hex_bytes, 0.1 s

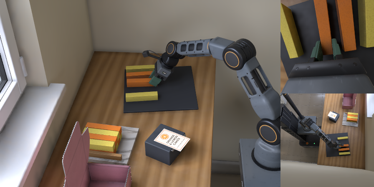R -9 1259 1707, -56 83 0, 1 1 100, 28. Camera 1292, -3 61 79, 100 6 0

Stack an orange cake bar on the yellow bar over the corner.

800800800800800800B6C
